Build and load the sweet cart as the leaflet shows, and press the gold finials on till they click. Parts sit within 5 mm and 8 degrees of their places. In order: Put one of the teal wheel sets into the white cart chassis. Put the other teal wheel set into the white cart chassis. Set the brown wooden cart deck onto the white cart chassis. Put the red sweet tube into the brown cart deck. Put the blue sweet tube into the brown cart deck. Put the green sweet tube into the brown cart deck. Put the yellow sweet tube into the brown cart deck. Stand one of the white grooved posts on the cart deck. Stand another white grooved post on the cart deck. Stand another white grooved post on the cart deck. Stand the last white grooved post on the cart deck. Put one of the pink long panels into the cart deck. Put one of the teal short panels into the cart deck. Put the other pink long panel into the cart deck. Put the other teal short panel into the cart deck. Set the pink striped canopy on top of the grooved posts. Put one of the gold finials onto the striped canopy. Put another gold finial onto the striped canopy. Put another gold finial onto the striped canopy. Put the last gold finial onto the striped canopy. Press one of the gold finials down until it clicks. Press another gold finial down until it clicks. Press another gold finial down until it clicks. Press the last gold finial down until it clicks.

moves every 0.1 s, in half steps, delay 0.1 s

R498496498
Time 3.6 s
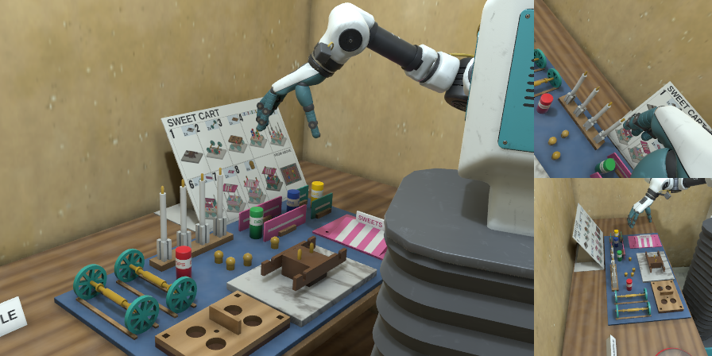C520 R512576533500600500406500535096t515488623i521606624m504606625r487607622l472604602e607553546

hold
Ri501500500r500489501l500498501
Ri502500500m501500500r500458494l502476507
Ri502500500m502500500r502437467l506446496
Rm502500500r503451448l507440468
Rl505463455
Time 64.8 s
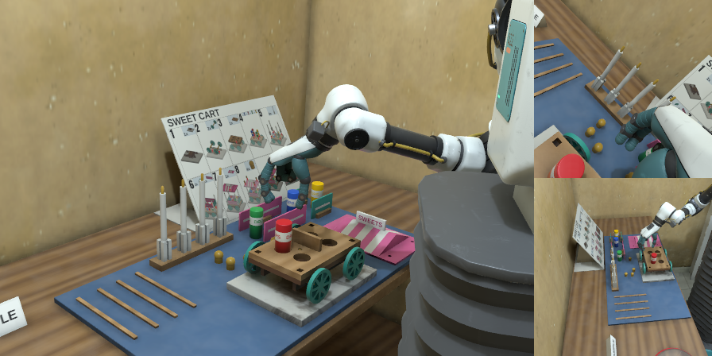C520 R512608519498600496409500543049t515515625i524579625m506580625r490540566l478539559e613580507

R494516599504502499500
R493520604
R494526611
R497528613502500500500
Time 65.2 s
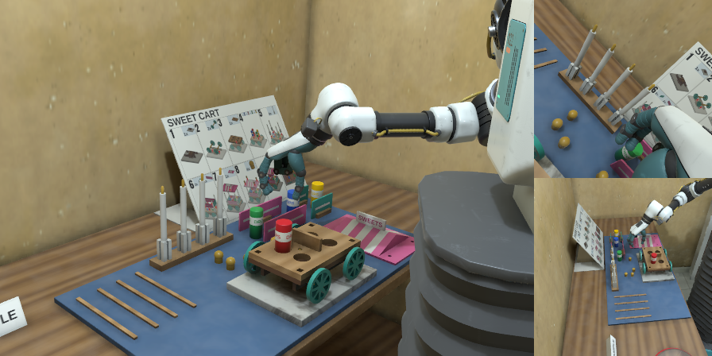C520 R511612539499600498410500543050t515514625i524579625m506580625r490540566l479539559e614564524

R502530612
R506530613502500498500
R512530612502500498500
R516528611
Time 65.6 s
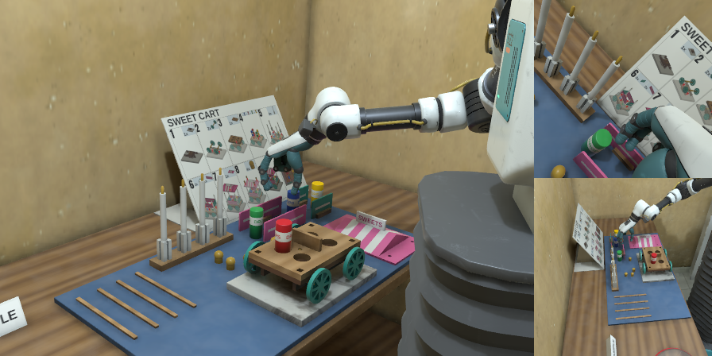C520 R511618562500600498410501543050t515514625i524579625m506580625r490540566l479539559e611559528

R524524610
R529518607504500501500
R534510594
R533504577
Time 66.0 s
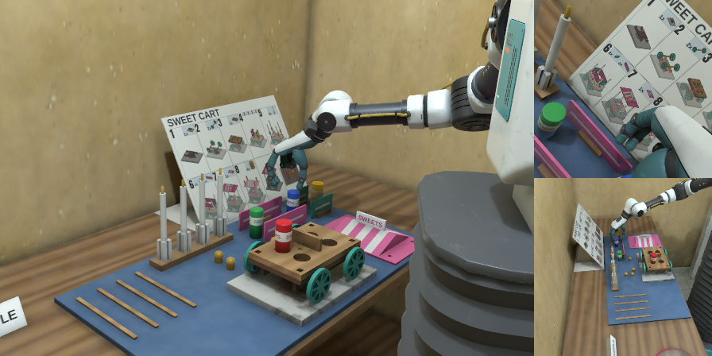C520 R516623584500600499410500543050t515514625i524579625m506580625r490540566l479540559e604558530

R521498542
R509496516
hold
hold
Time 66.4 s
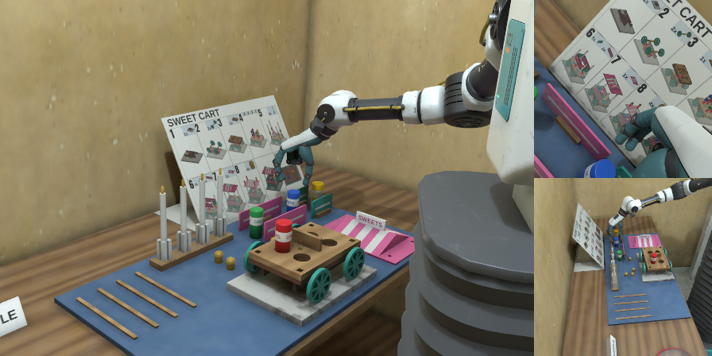C520 R520624593499600500410500543050t515514625i524579625m506580625r490540566l479539559e601557531

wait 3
R501496494
R501494494500500498500
hold
hold
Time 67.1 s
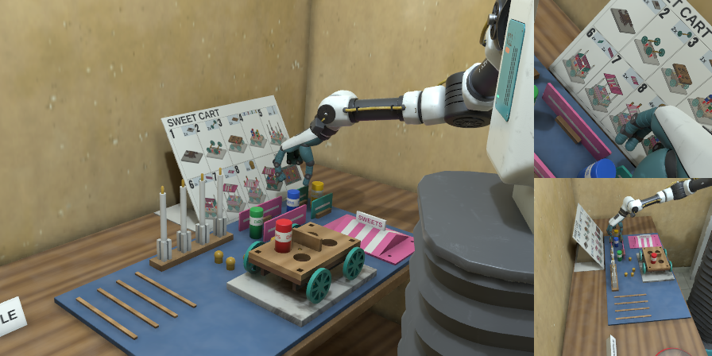C520 R520624592500600500410500543050t515514625i524579625m506580625r490540566l479539559e601557531

hold
R500520498
R502544498t500504500i500496500m500496500
R501552496t500505499i500498499m500498499r500500499
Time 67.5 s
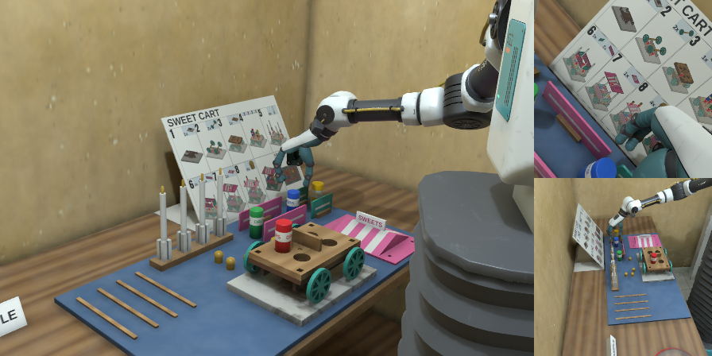C520 R520626592500600500410500543049t515515625i524579625m506579625r490540566l479539559e600558530

R501538496t500503500i500497500m500497500
R499520496t500505499i500498500m500498500
Rt500499500i500501500m500501500
R501496496t500499500i499500500m500499500
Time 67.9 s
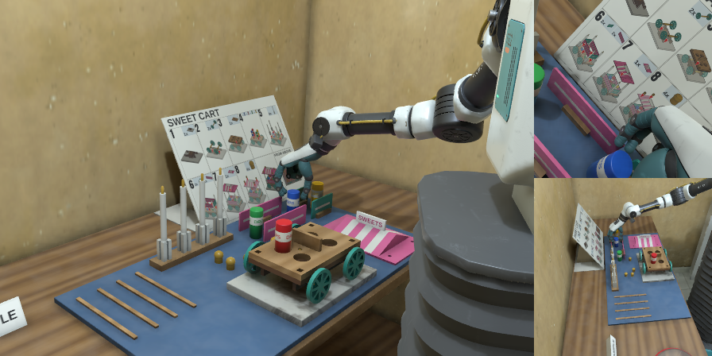C520 R520634592500600500410500543040t515520624i524575625m506576625r490540566l479540559e596563527

Rt500504500i500495500m500495500
Rt500504500i500496500m500495500
Rt500505500i500495500m500495500
Rt500504500i500496500m500495500
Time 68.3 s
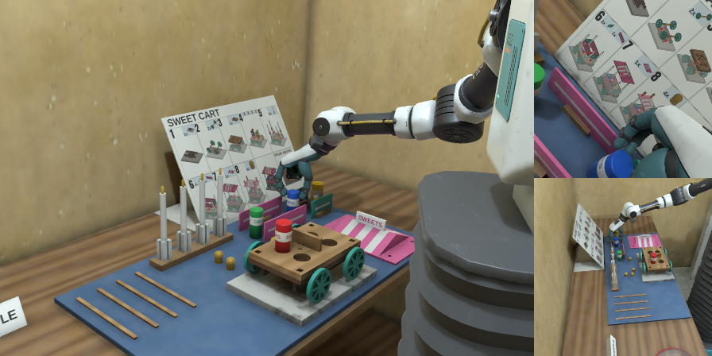C520 R520634592500600500410500543034t515522624i524572625m506572625r490540566l479540559e596563527

Rt500504500i500496500m500495500
Rt500504500i500496500m500495500
Rt500499500i500496500m500501500
Ri500495500m500501500
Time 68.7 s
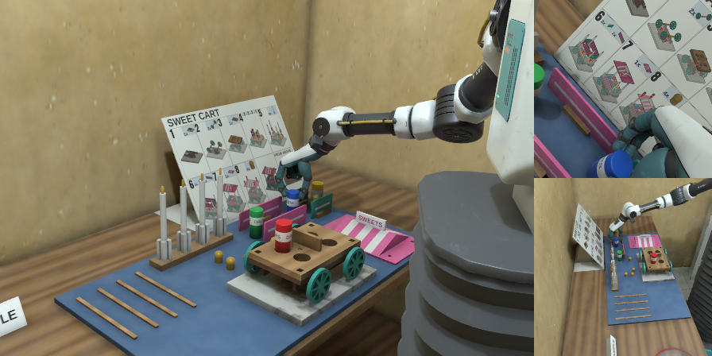C520 R520634592500600500410500543027t515525625i524567625m506568626r490540566l479540559e596563527

Rt500505499i500499500m500497499
Rt501512498i499499499m500494499r500500498l500500498
Rt501510498m500495499r500500497
Rt500509498i499497499r500500497l500500497
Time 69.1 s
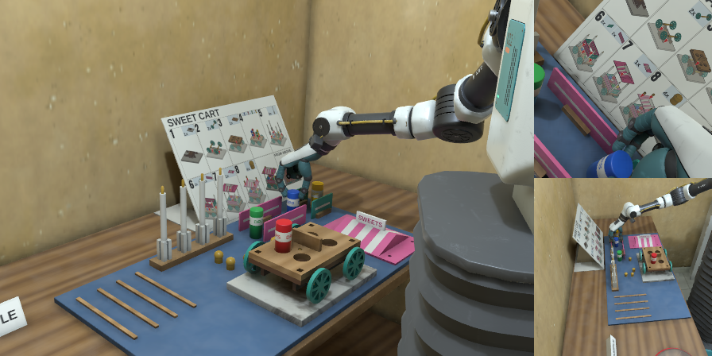C520 R520634592500600500410500543026t516526624i524567625m506567626r490540565l479540558e596563527

Rt500509498i500496499m500495498r500500497
Ri500495499r500500497l501501498
Rr500500497l501501498
Rt500510498r500500497l500501498
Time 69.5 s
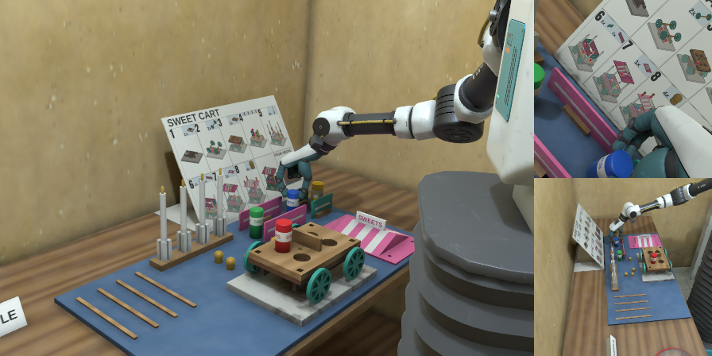C520 R520634592500600500410500543026t515526624i524566625m507567625r490540561l479540555e596563527

R500488498m500494498l500500498
R500472498r500501497l500500498
R497452493500496500500t501511497l500501498
R489436482500488500500l500501498
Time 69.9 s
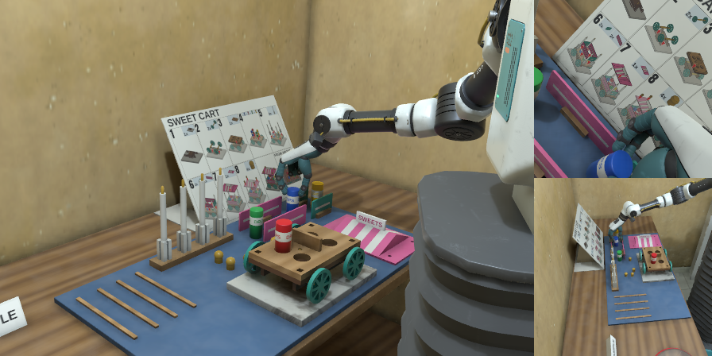C520 R520631592500600500410500543025t515526624i524566625m507567625r490541558l479541553e597563527

R477428461500482500500m499494498r499501499
R465430435500480500500i499495499
R457440411500480500500r500502499
R458452399500482500500t501512497m500493497
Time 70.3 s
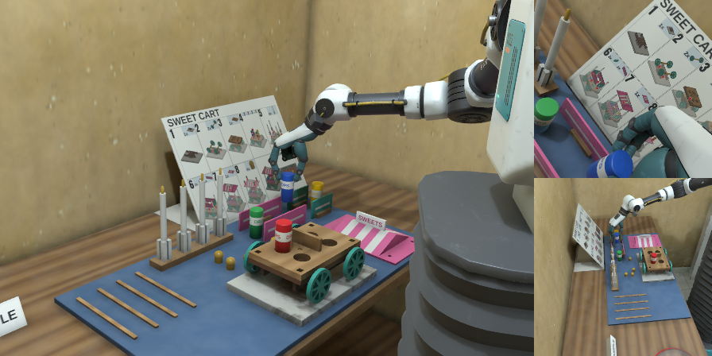C520 R515618584500600500405500532025t515527624i524566625m506567625r490542556l478542551e603555532

R458462395498484500500
R463468392498484500500m500493498
R465474390498484500500
R468476384500484500500
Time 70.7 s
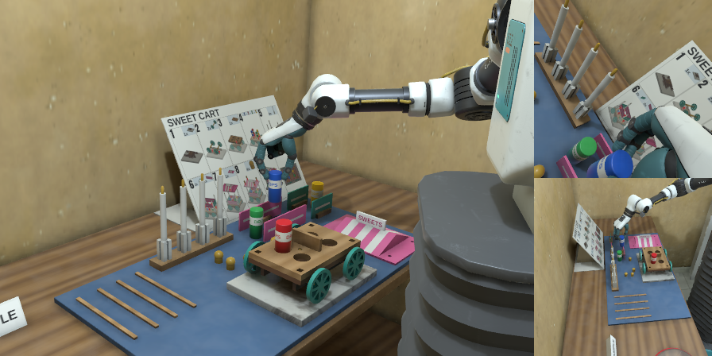C520 R507612563500600500402500521025t515527624i524566625m506567625r490543556l478542551e606554532

R470480385500484500500
R474482385500484500500
R477484382498484500500
R481484383498484500500
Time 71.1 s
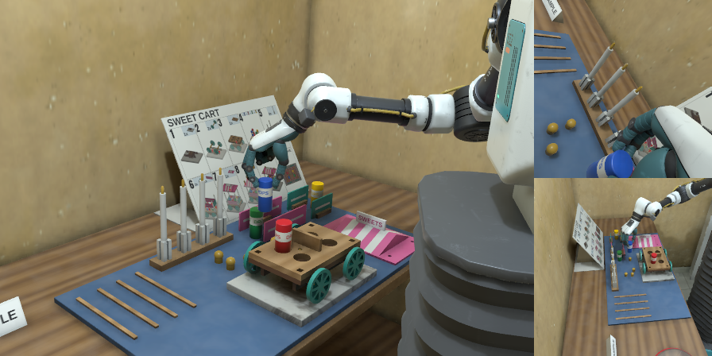C520 R501608541501600501401500510025t515527624i524566625m506567625r490543556l478542551e605563527

R485488383500482500500
R487490384500480500500
R493492383500480500500
R499492384500480500500
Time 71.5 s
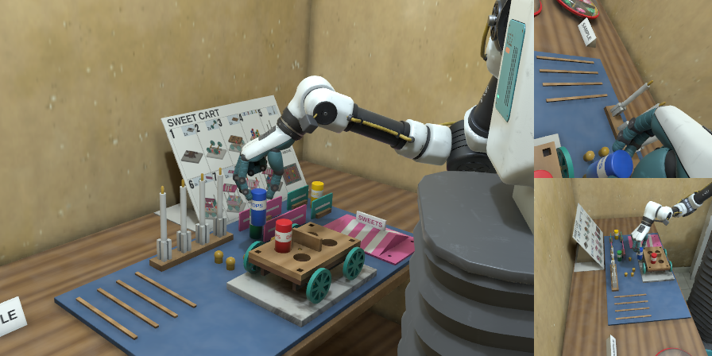C520 R499606518500600500400500498025t515527624i524566625m506567625r490543556l478542551e600578513

R508494390500480500500
R517496395498478500500
R532498412498476500500
R549500432500476498500
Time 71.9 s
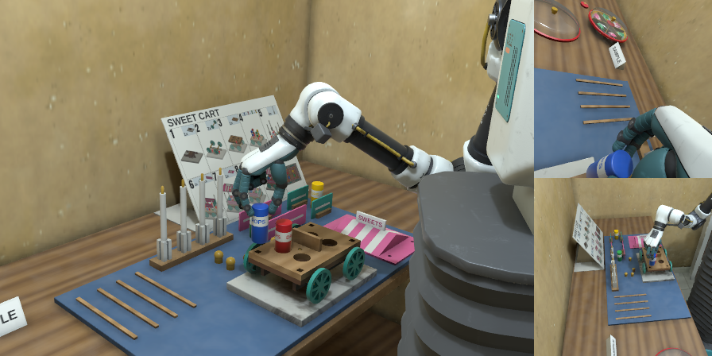C520 R501606497500600500401500484025t515527624i524566625m506567625r490543556l478542551e595590493

R561502465500478498500
R568504496500482500500
R565504520500488500500
R552502528498492500500
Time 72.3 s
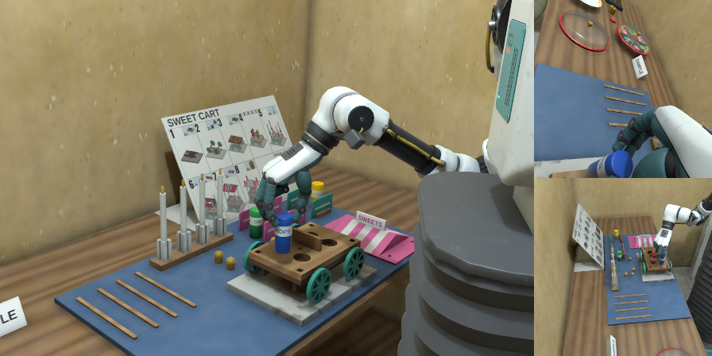C520 R513606492500600501405500470025t515527624i524566625m506567625r490543556l478542551e607589494

R540500528498494500500
R529498522
R515498509500498500500
hold
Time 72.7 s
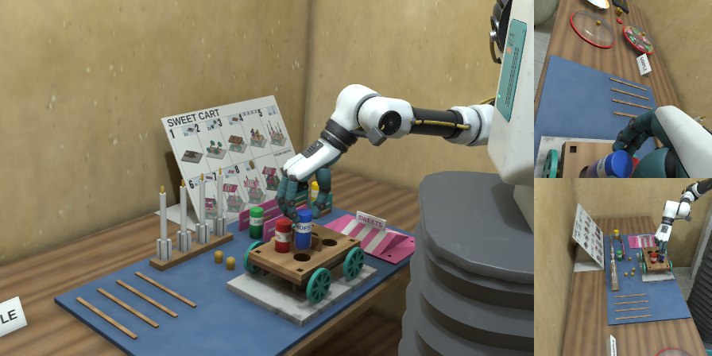C520 R521607497500600500406500467025t515527624i524566625m506567625r490543556l478542551e621565520

hold
hold
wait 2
R496500499
R494500499
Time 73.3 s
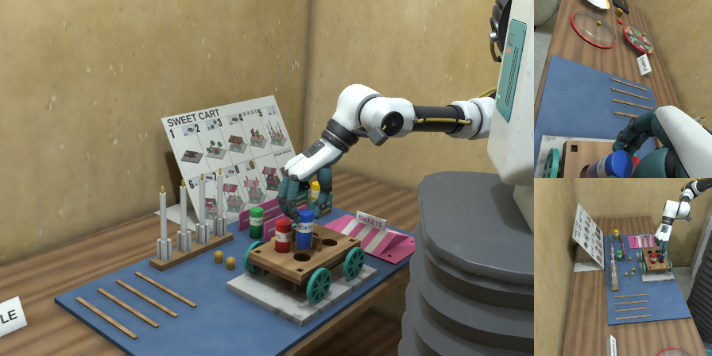C520 R521607497500600500406500467025t515527624i524566625m506567625r490543556l478542551e622561523

hold
Rt502512497i499494498m500493497
hold
hold
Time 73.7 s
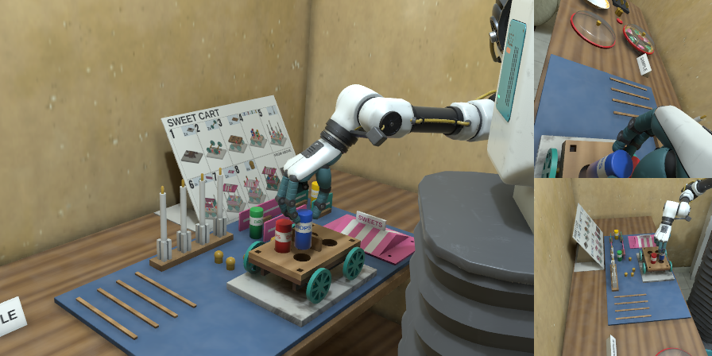C520 R521607498500600500406500467025t516526624i524566625m506567625r490543556l478542551e621562522

R499516496
R499530496502500502500
R499536496501500504500
R498528498
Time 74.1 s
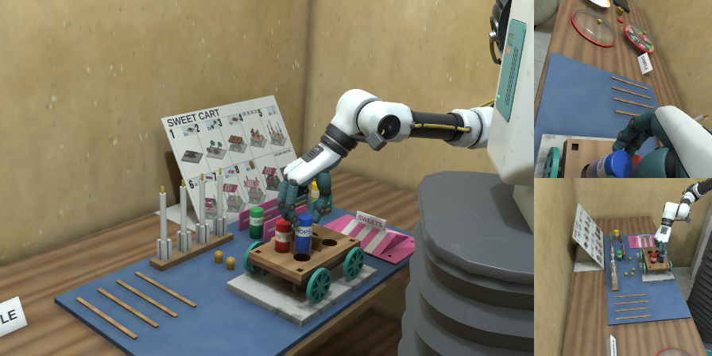C520 R521610497500600501406500467025t516526624i524566625m506567625r490543556l478542551e622567518

R498524498
R498520498
R498512498
hold
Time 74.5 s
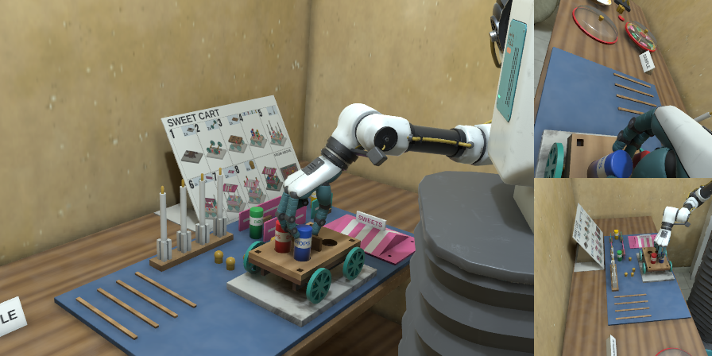C520 R521616497498600501406498467025t516526624i524566625m506567625r490543556l478542551e623573511

R498500498t500512497
hold
hold
Rt500506499i499497499m500497499
Rt501500500i500500501m500499500
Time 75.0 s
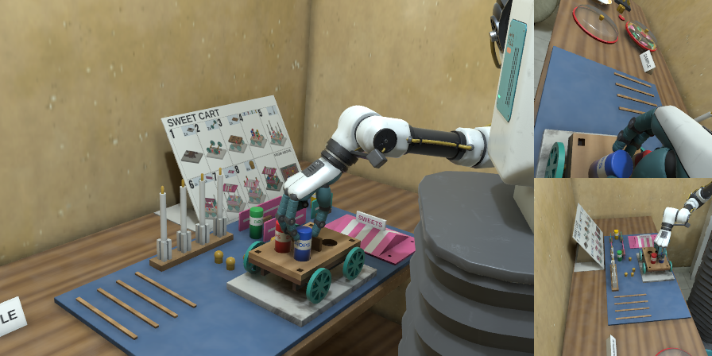C520 R521616497498600501406498467026t516526624i524567625m506567625r490543556l478542551e623573511

Rt500498500i500502500m500502500
Rt500496500i500504500m500504500
Rt500493500i500507500m500507500r500499502l500499501
Rt499494500i500507500m500507500r500497503l501497503
Ri500504500m500504500r500498506l501498505
Rt499499500r500499504
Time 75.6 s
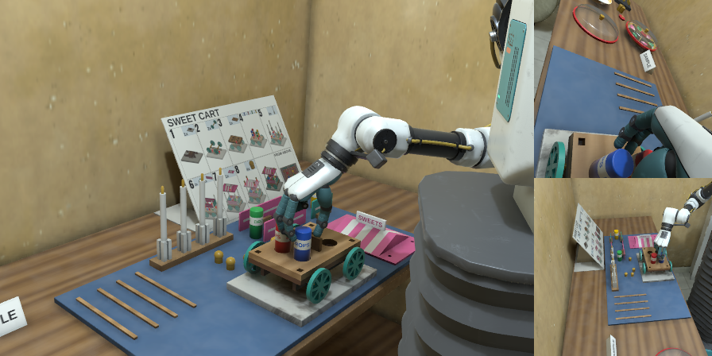C520 R521616497498600501406499467039t516519624i524574625m506574625r490541558l478540552e623573511

R496492497l500500502
R496478497r500500502l500500502
R496466499
R496460499500502500500r500500502l500500502
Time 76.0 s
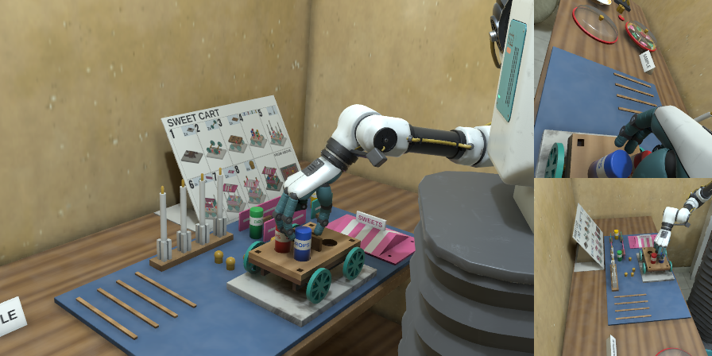C520 R521615497498600501406498467042t515518624i524575625m506575625r490541562l479539556e623572512

R492464509500508498500t500496500i500504500m500504500r500500502l500500502
R481470525500516498500r500500502
R472480540500520500500r500500502
R467488549500522500500
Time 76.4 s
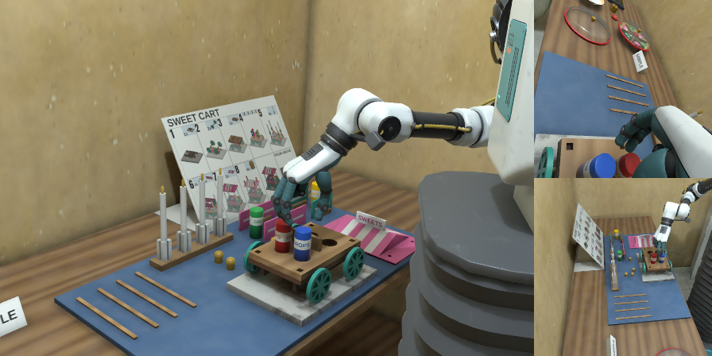C520 R520608500499600501404499471048t515515624i524578625m506578625r490540565l478539559e621564521

R465494557500524500500i500501500
R464498565500526500500
R462506574500528500500
R460512584500530500500
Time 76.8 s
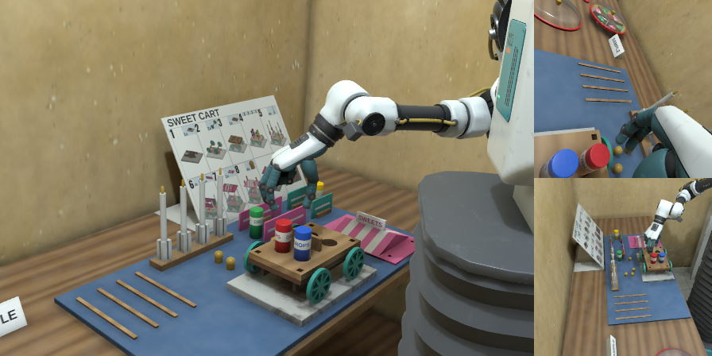C520 R513607511499600501401499487050t515514624i524579625m506579625r490540566l478539559e617562524

R461518592500532498500
R462524599500534498500
R465530599500534500500
R471536602500534500500
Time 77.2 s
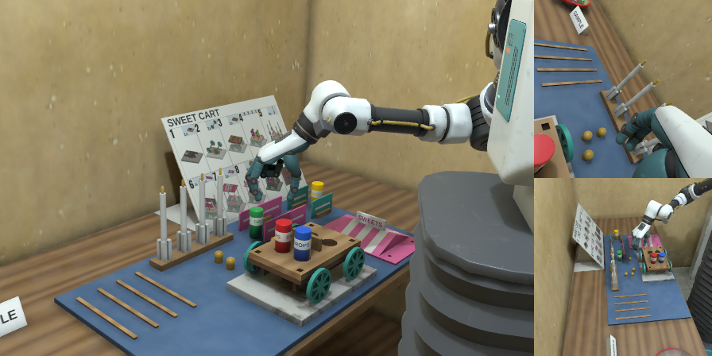C520 R506610529500600500400500508050t515514624i524579625m506579625r490540566l478539559e610567522

R475542603502534500500
R480546600502534500500
R479542590502530500500
R477534579502524500500
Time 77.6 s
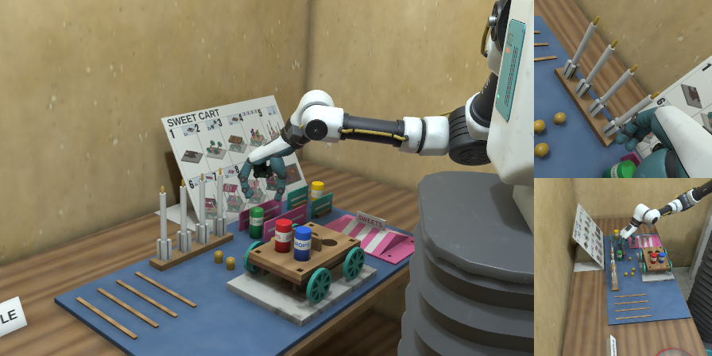C520 R501619550500600499405500531050t515514624i524579625m506579625r490540566l478539559e600573519

R480520555502516500500
R489508524
hold
R501498496
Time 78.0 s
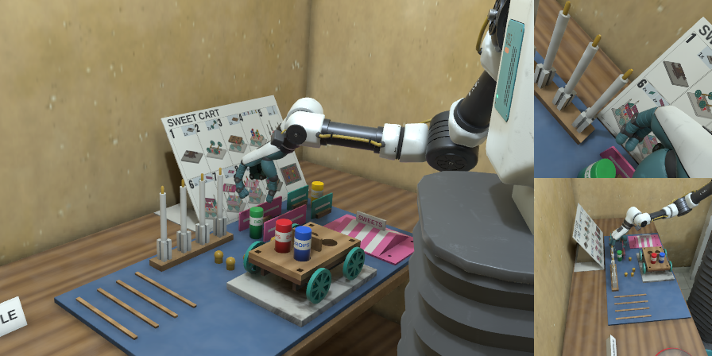C520 R497624562500600499410500543050t515514624i524579625m506579625r490540566l478539559e591575516

hold
R500500498
R500520498
R500542498t500504500i500496500m500496500
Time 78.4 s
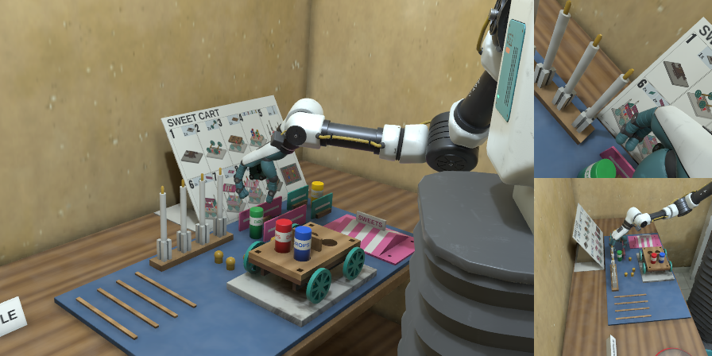C520 R497624561500600500409500543050t515514624i524579625m506579625r490540566l478539559e591575516

R502548498t500505500i500498500m500498500
R500538498t500503500i500497500m500497500
R500520498t500504500i500498500
Rt500499500i500500501m500500501
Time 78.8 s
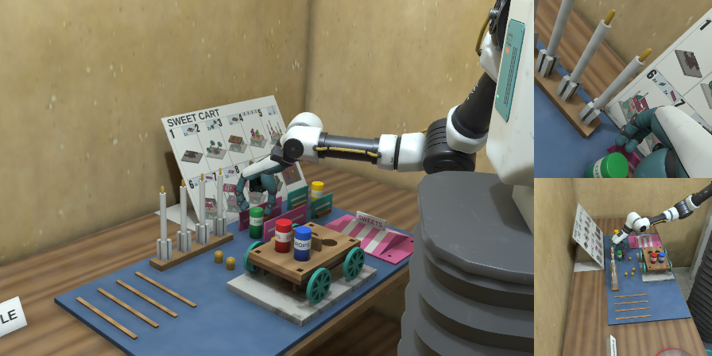C520 R497633562500600500409500543044t515518624i524577625m506577625r490540566l478539559e589578513

Rt500499500i500499500m500499500
Rt500504500i500495500m500495500
Ri500494500
Rt500505500i500494500m500495500
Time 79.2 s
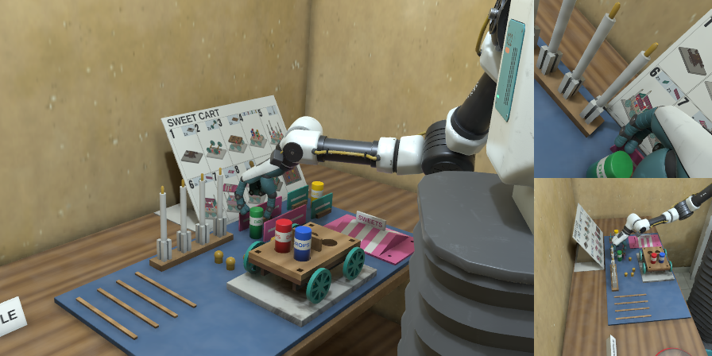C520 R497634562500600500409500543040t515519624i524574626m506574625r490540566l478539559e589579512

Rt500504500i500494500m500495500
Rt500504500i500494500m500495500
Rt500504500i500494500m500495500
Rt500500499i500499500m500495500
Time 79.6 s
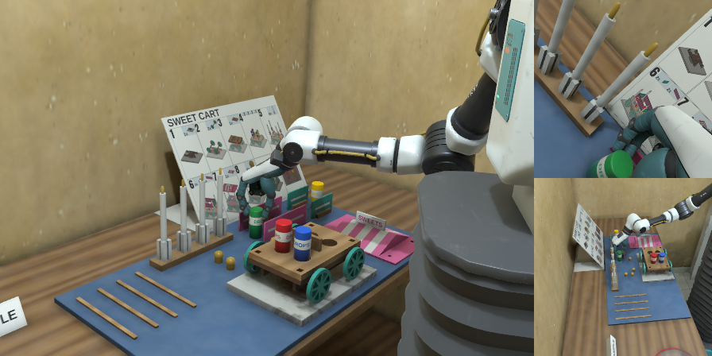C520 R497634562500600500409500543028t515524625i524567626m506568625r490540566l478539559e589579512

Rt500504499i499497499m500499499
Rt501510498i499496499m500498499r500500498l501500499
Rt501514497i499494498m500497498r500500497l501500497
Rm500496498
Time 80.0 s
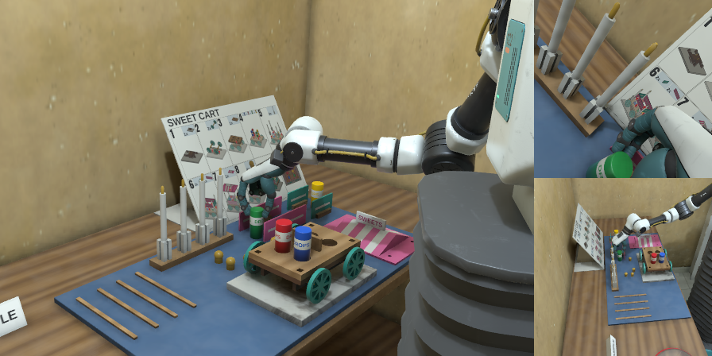C520 R497634562500600500409500543026t515524624i524565626m506566625r490540565l479539559e589579512

Ri499493498m500494498r500500497l501500497
Rr500500497
Rl500500498
Rt501513497r499500497l500500498
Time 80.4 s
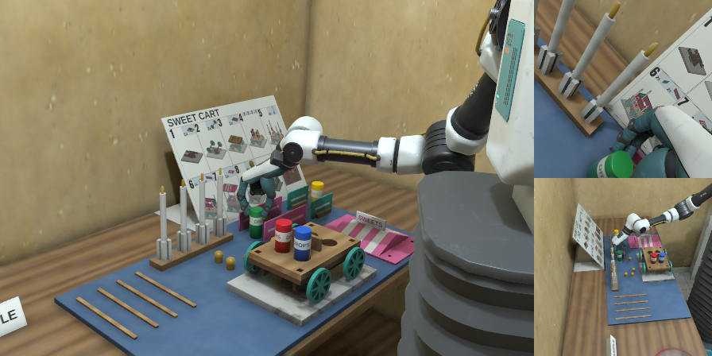C520 R497634562500600500409500543025t515526624i524565626m506566625r491540561l479539555e589579512

Rl500500498
Ri499492498r500501497l500501498
hold
R503494496
R503492496r499501499l500501499
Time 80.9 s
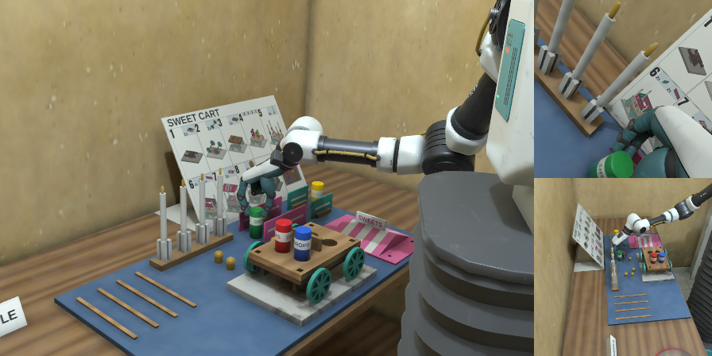C520 R497634562500600500409500543025t515525624i524565626m506566625r490541558l479540552e589579512

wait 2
Rr500501499l500501499
hold
R500490498
R500476498
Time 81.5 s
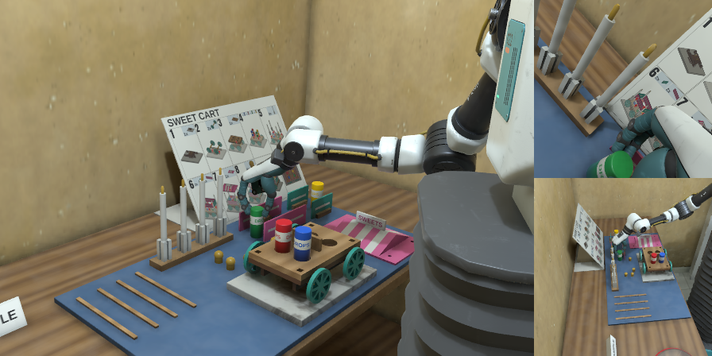C520 R497634561500600500409500543025t515525624i524565626m506566625r490542556l478542551e589578512

R497458495500504500500
R490442490500512500500
R487434481500520500500
R491430470500526500500
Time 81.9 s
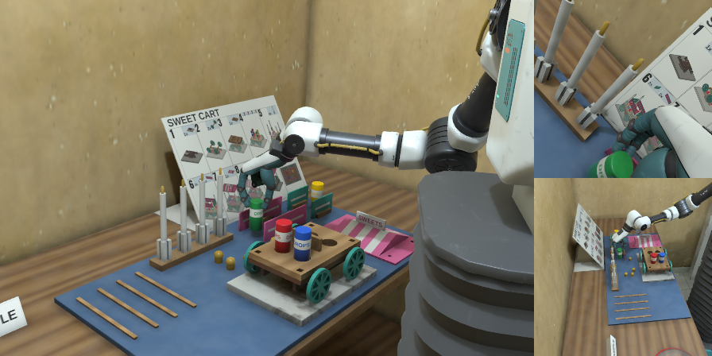C520 R497627561500600500411500545025t515525624i524565626m506566625r490542556l478542551e590577514

R504434456500528500500
R520442445500528500500
R538450436500528500500
R551460430500530500500
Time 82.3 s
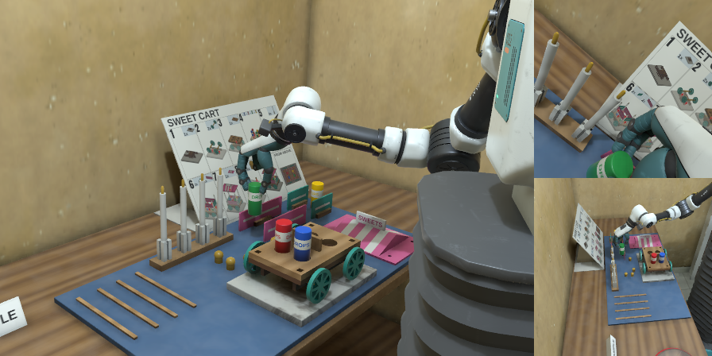C520 R497615553500600500421500561025t515525624i524565626m506566625r490542556l478542551e592578513

R562468426500530498500
R571476422498530498500
R578484419498530498500
R582490419498530500500
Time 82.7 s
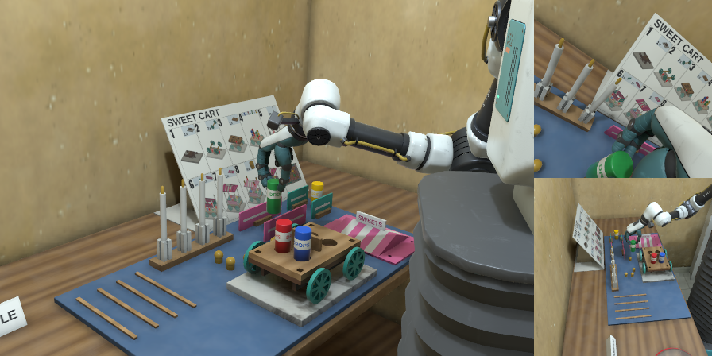C520 R509608540500600500435499576025t515525624i524565626m506566625r490542556l478542551e602581509

R584494418500530500500
R584496420500530498500
R579498423498530498500
R570496431498528498500
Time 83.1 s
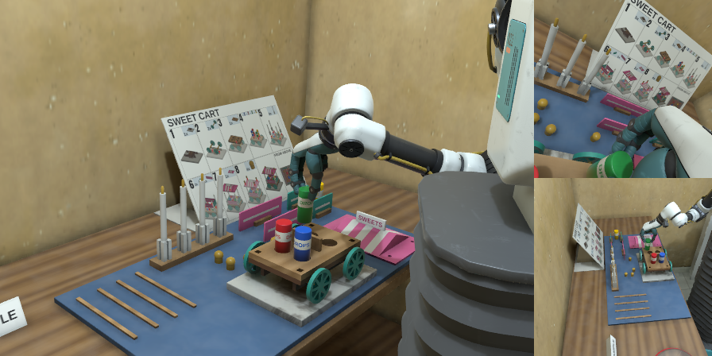C520 R525607525499600501452499588025t515525624i524565626m506566625r490542556l478542551e612587495

R550496448498522498500
R525498472
R506500491500504498500
hold
